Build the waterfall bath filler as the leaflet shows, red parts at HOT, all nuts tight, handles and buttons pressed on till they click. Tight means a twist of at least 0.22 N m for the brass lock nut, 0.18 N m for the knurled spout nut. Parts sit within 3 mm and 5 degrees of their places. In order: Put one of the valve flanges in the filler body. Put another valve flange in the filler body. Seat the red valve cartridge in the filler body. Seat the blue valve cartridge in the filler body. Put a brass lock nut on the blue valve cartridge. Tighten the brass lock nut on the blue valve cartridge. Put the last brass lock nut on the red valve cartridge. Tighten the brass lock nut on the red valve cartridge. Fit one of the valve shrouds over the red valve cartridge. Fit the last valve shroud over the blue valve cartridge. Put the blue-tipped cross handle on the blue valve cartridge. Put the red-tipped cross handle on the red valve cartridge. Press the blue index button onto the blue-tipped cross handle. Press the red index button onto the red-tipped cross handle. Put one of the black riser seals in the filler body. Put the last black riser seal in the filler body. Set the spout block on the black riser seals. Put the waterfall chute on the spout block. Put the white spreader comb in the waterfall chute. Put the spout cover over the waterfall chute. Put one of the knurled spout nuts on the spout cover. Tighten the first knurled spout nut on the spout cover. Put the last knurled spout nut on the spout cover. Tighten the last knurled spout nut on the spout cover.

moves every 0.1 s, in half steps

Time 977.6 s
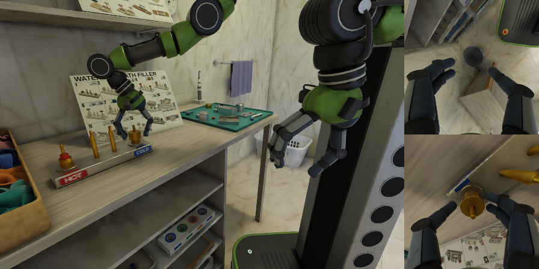C521 R439561409496600498406495465054t500464645i512535646m488534647e503472423 L543547326462593499593538505060t500539645i512462646m488462646e634481331

R504498504502372500500
R504498504504398500500
R504498502504436500500
R502498502
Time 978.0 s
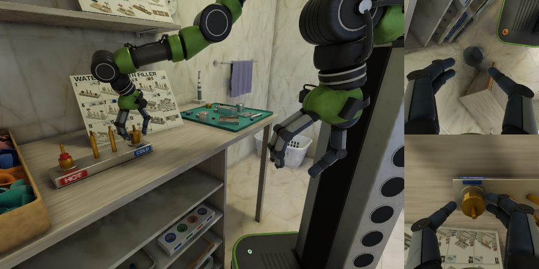C521 R440561410498600496444496417054t500464645i512535646m488534647e510478420 L543547326462593499593538505060t500539645i512462646m488462646e634481331

hold
R502500500500496500500
hold
R502498500
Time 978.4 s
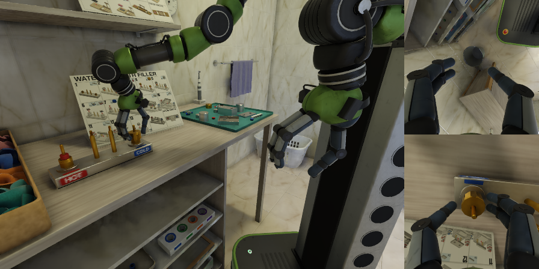C521 R440561410499600497449497414054t500464645i512535646m488534647e510478420 L543547326463593499593537505060t500539645i512462646m488462646e634481331

hold
Rt500505500i500495500m500495500
hold
R502498500500502502500t500505500i500495500m500495500
Rt500505500i500495500m500495500
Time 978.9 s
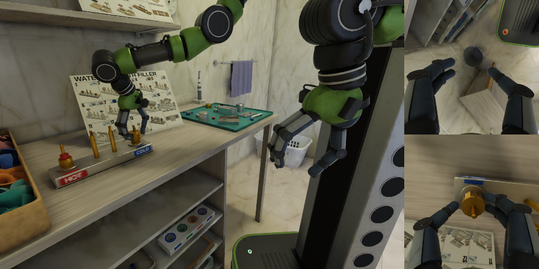C521 R440561410498600497448496414045t500468645i512531646m488530647e510478420 L543547326462593499593538505060t500539645i512462646m488462646e634481331

R502500500500502500500t500505500i500495500m500495500
R502498500500502500500t500505500i500495500m500495500
Rt500505500i500495500m500501500
R502500502500502500500t500505500i500499500m500501500
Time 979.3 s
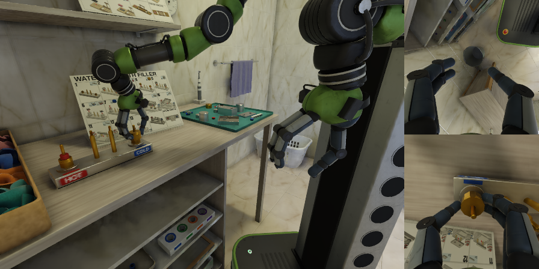C521 R440561409498600497447496415036t500473646i512526647m488527647e510478420 L543547326462593499593538505060t500539645i512462646m488462646e634481331

Rt500505499i500496499m500494499
R502498502500502500500t500515494i500488496m500486496
R502498500500512500500t500516494i500485496m500485496
R502498500500530500500t500517494i500484496m500485496
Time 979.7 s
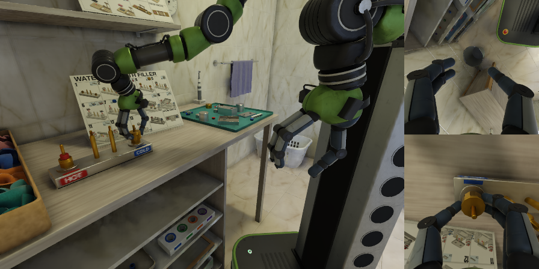C521 R440561410498600497446496416033t500476645i512525646m488526646e510478420 L543547326463593499593538505060t500539645i512462646m488462646e634481331

R502498500500560500500t500518493i500484495m500484495
R502498500500594500500t500519493i500484495
R502498500500620500500i500483495
R502498500500636500500t500522491i500481494m500482495
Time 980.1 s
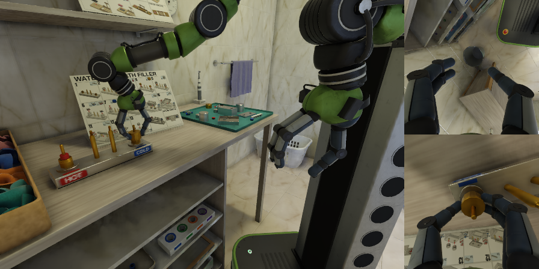C521 R440561409496600498416496446032t500476645i512525646m488526646e505473421 L543547326462593499593538505060t500539645i512462646m488462646e634481331

R502498500500630500500t500525490i500479493m500480494
R502496500500612498500t500526488i500478492m500479493
R502496500498580498500
R502496502498546500500t500526489
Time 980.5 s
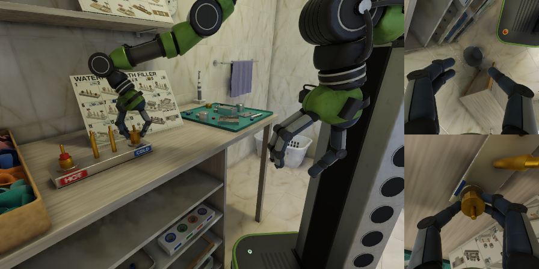C521 R440561409496600501400496507032t500476644i512525646m488525646e503473425 L543547326463593499593538505060t500539645i512462646m488462646e634481331

R502496502498522500500
hold
hold
hold
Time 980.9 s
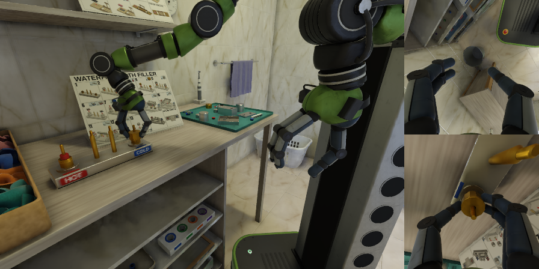C521 R440561409496600500401496517032t500476644i512525646m488525646e504473426 L543547326462593499593538505060t500539645i512462646m488462646e634481331

R502496502500506500500
R502496502500514500500
R500496502500524500500
R500496502500532500500
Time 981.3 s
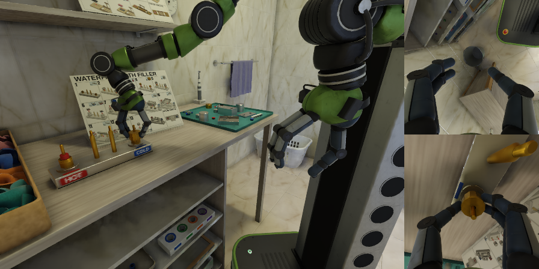C521 R440561409497600501403497523032t500476644i512525646m488525646e504474427 L543547326463593499593538505060t500539645i512462646m488462646e634481331

R500496502500538500500
R502496502500542500500
R502496502500542500500
R502496502500542500500
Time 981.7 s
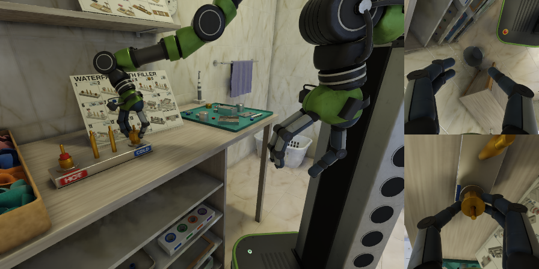C521 R440561409497600502410497543032t500476644i512525646m488525646e506476428 L543547326463593499593537505060t500539645i512462646m488462646e634481331

R502496502500542500500
R502496502500542500500
R502496502500542500500
R502496502500544500500
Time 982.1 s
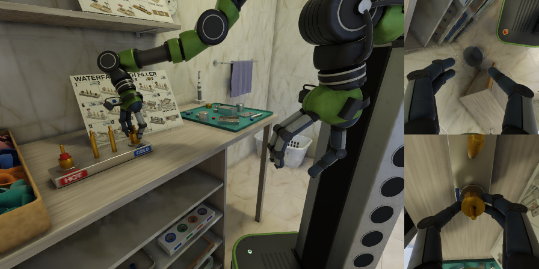C521 R440561409497600502420496560032t500476644i512525646m488525646e509479430 L543547326463593499593537505060t500539645i512462646m488462646e634481331

R502496502500544500500
R502496502500544502500
R502496502500542502500
R502496502500542502500
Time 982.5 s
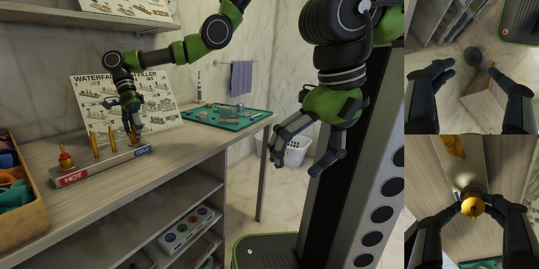C521 R440561409498600503439496579032t500476644i512525646m488525646e513482431 L543547326463593499593537505060t500539645i512462646m488462646e634481331

R502496502500542500500
R502496504498544500500
R502496504498544500500
R502496502500542500500
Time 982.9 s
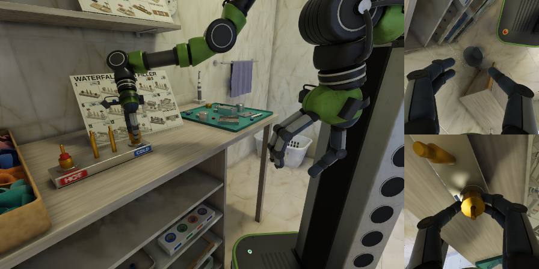C521 R439561409499600503458496591032t500476644i512524646m488525646e516485432 L543547326463593499593537505060t500539645i512462646m488462646e634481331

R502496502500534500500
R502496502500526500500
R502496504500520502500
R502498500500498500500
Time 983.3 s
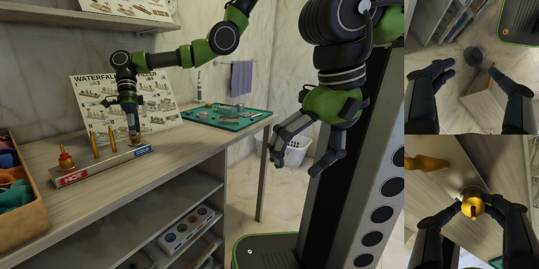C521 R439561409500600504471496596031t500476644i512524646m488525646e519486433 L543547326463593499593537505060t500539645i512462646m488462646e634481331

hold
hold
hold
hold
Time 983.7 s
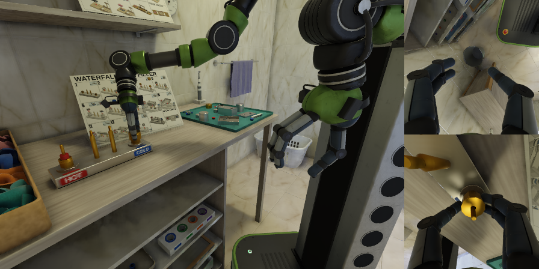C521 R439561409500600503469497595031t500476644i512524646m488525646e518486433 L543547327463593499593538505060t500539645i512462646m488462646e634481331

R504496502500508502500
R504496502500518502500
R504496502500524502500
R504496502500526500500
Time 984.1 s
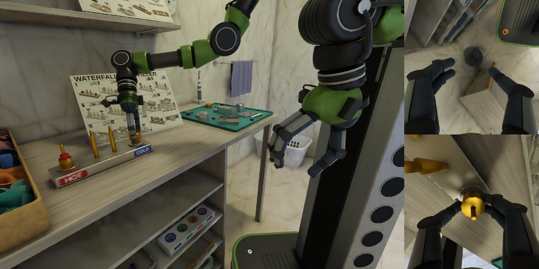C521 R439561408499600503477496597031t500476644i512524646m488525646e520487433 L543547326463593499593537505060t500539645i512462646m488462646e634481331

R504496502500522500500
hold
hold
hold
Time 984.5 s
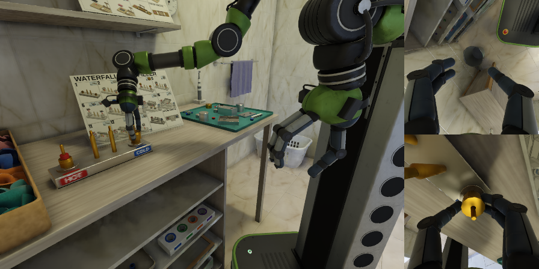C521 R439561409500600503483497599031t500476644i512524646m488525646e521488433 L543547326463593499593537505060t500539645i512462646m488462646e634481331

hold
R502498500500500500500
hold
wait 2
R502498500500500500500
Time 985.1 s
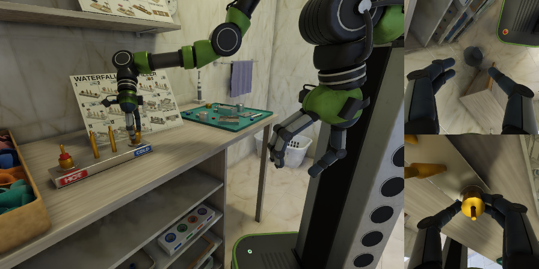C521 R439561408500600503482497598031t500476644i512524646m488525646e520487433 L543547327463593499593538505060t500539645i512462646m488462646e634481331

hold
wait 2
Rt500524490i500479492
R502498502500504500500t500512496i500490497m500490497
R504496502500506502500t500499500i500500501m500500501
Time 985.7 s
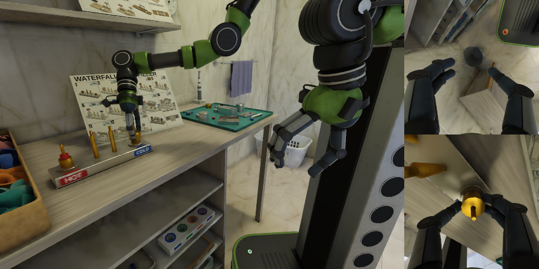C521 R439561409500600503481497598032t500476644i512524646m488525646e520487433 L543547327463593499593538505060t500539645i512462646m488462646e634481331

Rt500499500i500502500m500502500
Rt500498500i500503500m500503500
R504498500500504500500t500497500i500503500m500504500
Rt500494500i500506500m500505500
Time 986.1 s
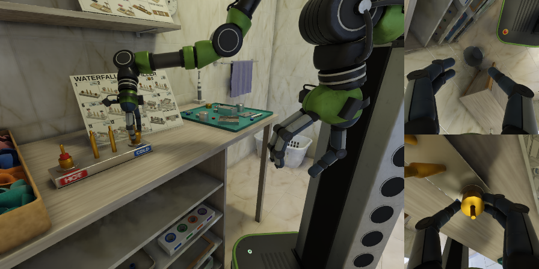C521 R439561409499600503484497599039t500472645i512528646m488528646e521488433 L543547327462593499593538505060t500539645i512462646m488462646e634481331

R502498500t500494501
Rm500503500
hold
Rt500499500
hold
R502496500
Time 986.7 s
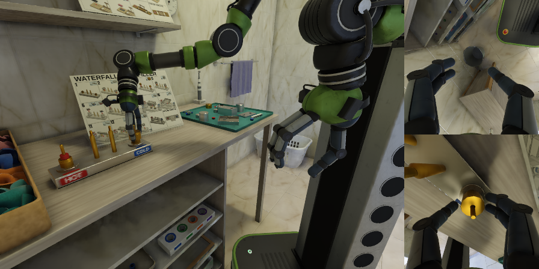C521 R439561409500600503485497599049t500466645i512533647m488533647e521488433 L543547327462593499593538505060t500539645i512462646m488462646e634481331

R502480500
R502460500
R511436511500494500500
R526420528500484500500
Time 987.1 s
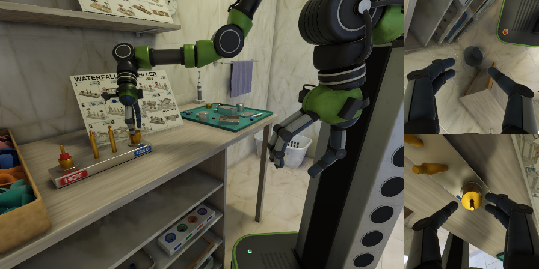C521 R440554409499600503483497598049t500466645i512533647m488533647e522489433 L543547327463593499593537505060t500539645i512462646m488462646e634481331

R548426556502468502500
R572450586502452504500
R592478609505446516500
R605496622510450533500
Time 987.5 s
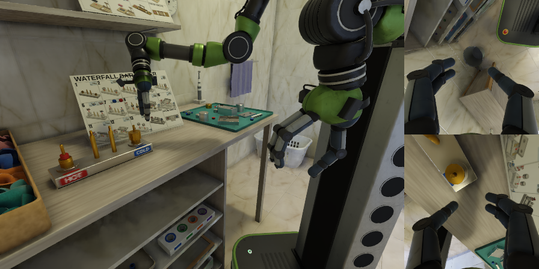C521 R450547423493600504460494592049t500466645i512533647m488533647e531493437 L543547327463593499593537505060t500539645i512462646m488462646e634481331

R609506626517452547500
R611508627524450552500
R607508626535440547500
R603510628545428537500
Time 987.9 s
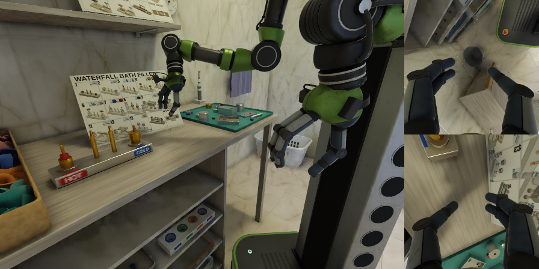C521 R466548444464593509441469574049t500466645i512533647m488533647e557501440 L543547327462593499593538505060t500539645i512462646m488462646e634481331

R598510632552416524500
R594512633559406510500
R588512637559400494500
R582512638556398478500
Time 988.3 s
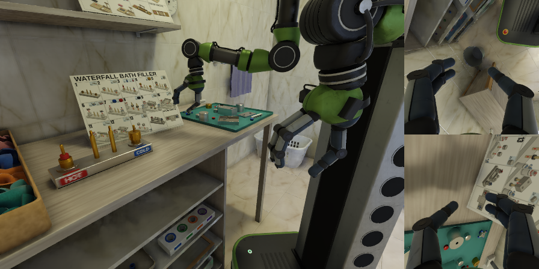C521 R479549466450586513418449524049t500466645i512533647m488533647e574501437 L543547327462593499593538505060t500539645i512462646m488462646e634481331

R578510642549402462500
R573510646538410449500
R567510649525420440500
R561508653509432436500
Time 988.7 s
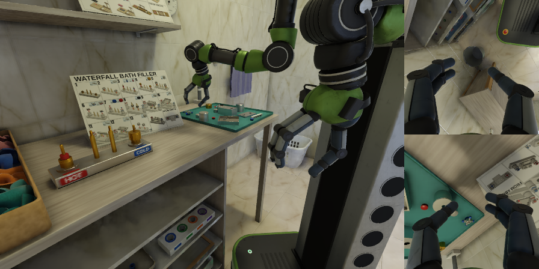C521 R490551489467594510409471472049t500466645i512533647m488533647e570501438 L543547327462593499593538505060t500539645i512462646m488462646e634481331

R557508655497442438500
R552508656486450445500
R550508658487448457500
R548508660492440473500
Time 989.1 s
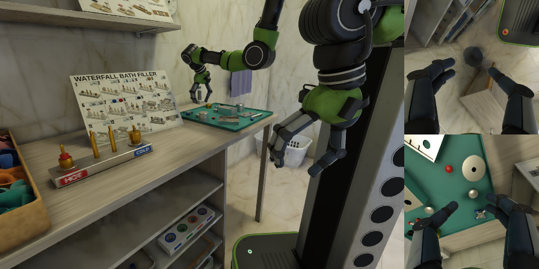C521 R498553514493600498416493446049t500466645i512533647m488533647e555500449 L543547327462593499593538505060t500539645i512462646m488462646e634481331

R546508660499432488500
R544506658502428494500
R540506657504428498500
R538508659504426498500
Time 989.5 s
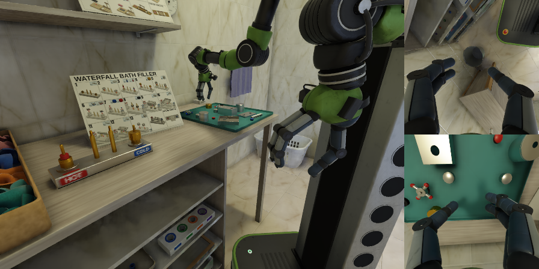C521 R504554539498600495443495418049t500466645i512533647m488533647e551497459 L543547327462593499593538505060t500539645i512462646m488462646e634481331

R534512657504428500500
R533514653504430500500
R528520634504440500500
R524528612504450500500
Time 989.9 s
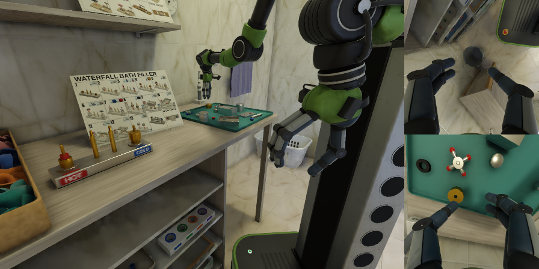C521 R508557562499600495476495403049t500466645i512533647m488533647e549493472 L543547327462593498593538504060t500539645i512462646m488462646e634481331

R516532577504466500500
R511532543504480500500
R505526516
R502518504
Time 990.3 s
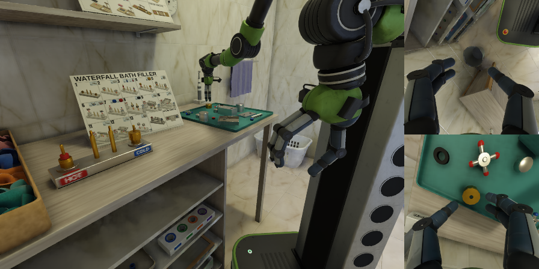C521 R510562570500600496487496401049t500466645i512533647m488533647e548489479 L543547327462593498593538504060t500539645i512462646m488462646e634481331

hold
hold
hold
hold
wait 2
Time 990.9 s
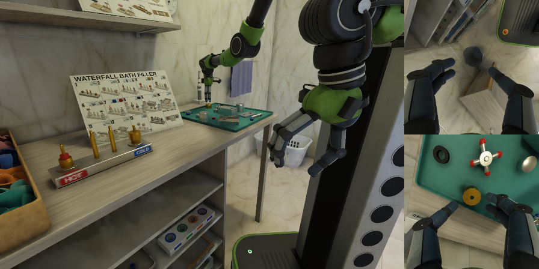C521 R509563570500600497488497401049t500466645i512533647m488533647e547489480 L543547327462593498593538504060t500539645i512462646m488462646e634481331

hold
R500498496
hold
R500498496
R500498496
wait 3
R502506498
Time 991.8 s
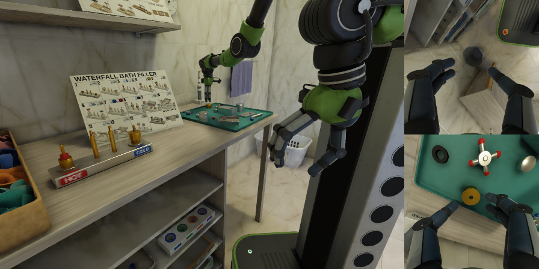C521 R509563569500600497488497401049t500466645i512533647m488533647e547489479 L543547327462593498593538504060t500539645i512462646m488462646e634481331

R502518498498500502500
R502532498
R500540500
R500540498
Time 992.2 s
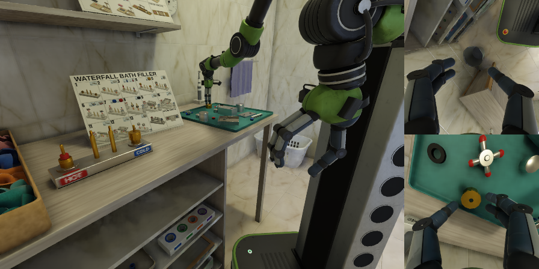C521 R509568569499600496488495401049t500466645i512533647m488533647e547488481 L543547327462593498593538504060t500539645i512462646m488462646e634481331

R500536498
R500524498
R500514498
hold
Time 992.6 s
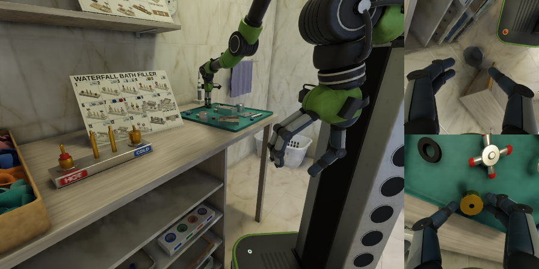C521 R509573569499600495488495401049t500466645i512533647m488533647e546487483 L543547327462593498593538504060t500539645i512462646m488462646e634481331

R502502498
hold
hold
hold
Rt500504500i500496500m500496500
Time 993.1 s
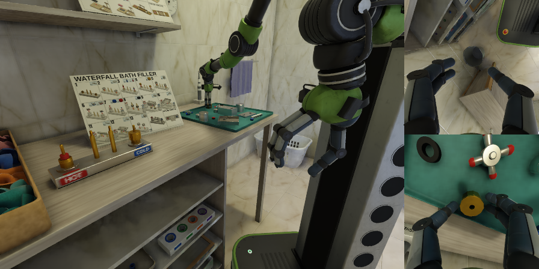C521 R509573569499600496488496401049t500466645i512533647m488533647e546487483 L543547327462593498593538504060t500539645i512462646m488462646e634481331

Rt500505500i500495500m500495500
Rt500505500i500495500m500495500
Rt500505500i500495500m500495500
Rt500505500i500495500m500495500
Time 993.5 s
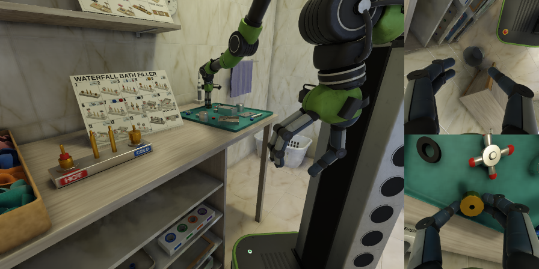C521 R509573569499600496488496401038t500472646i512527647m488527647e546487483 L543547327462593498593538504060t500539645i512462646m488462646e634481331

Rt500501500i500495500m500495500
Rt500499500i500499500m500499500
Rt500510497i500493498m500493498
Rt500521493i500486496m500486496
Rt500528488i500480493m500480493
Rt500526489
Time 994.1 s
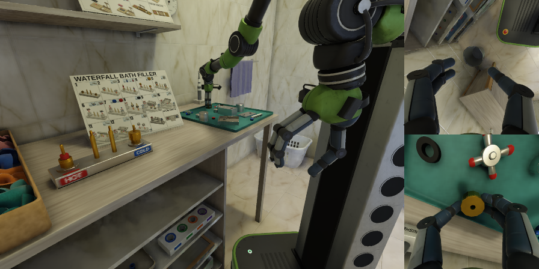C521 R509573569499600496488495401032t500476644i512525646m488525646e546487483 L543547327462593498593538504060t500539645i512462646m488462646e634481331

Rt500525490i500479493m500479493
hold
hold
R500496498
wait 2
R502494498
R502492498
R502486498
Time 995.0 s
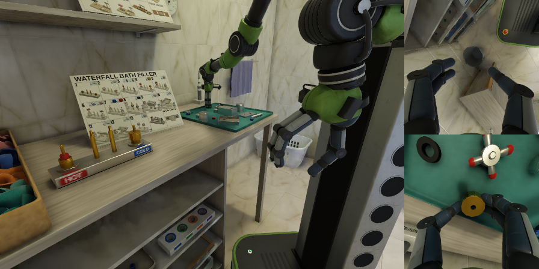C521 R509573569499600496488495401032t500476644i512525646m488525646e546487482 L543547327462593498593538504060t500539645i512462646m488462646e634481331

R500478496
R501468488502498500500
R500458472500496500500
R500452444500492500500
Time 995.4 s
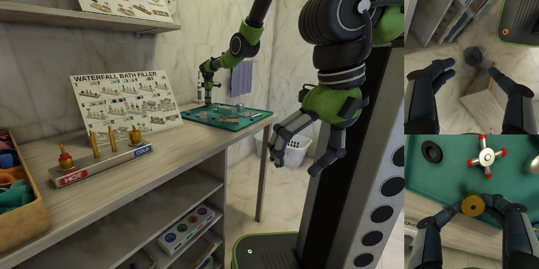C521 R509569568499600496488496401032t500476644i512525646m488525646e548489479 L543547327462593498593538504060t500539645i512462646m488462646e634481331

R500448414500488500500
R503450384500486500500
R502450364500484500500
R503452354500482500500
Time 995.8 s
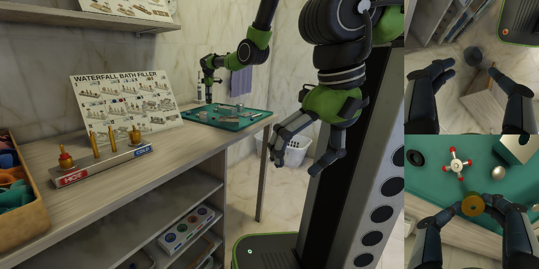C521 R510561552499600497495497400032t500476644i512525646m488525646e554497463 L543547327463593498593538504060t500539645i512462646m488462646e634481331

R501456350498480500500
R503458348498480500500
R503462348498480500500
R502468360498482500500t500523491i500478492m500478492
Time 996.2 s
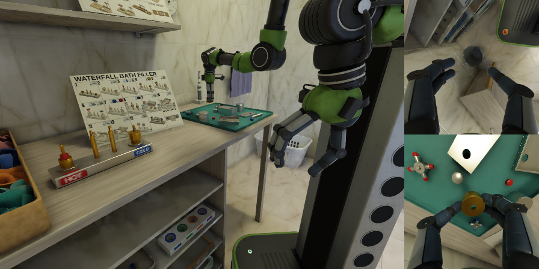C521 R510554528500600497506497400032t500476644i512525646m488525646e565501445 L543547327462593498593538504060t500539645i512462646m488462646e634481331

R501478376498484500500
R501492406498488500500
R501504434
R501508462498496500500
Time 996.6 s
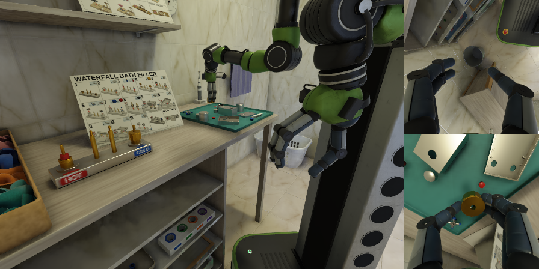C521 R511552511500600496514496401032t500476644i512525646m488524646e573501435 L543547327462593498593538505060t500539645i512462646m488462646e634481331

hold
hold
hold
hold
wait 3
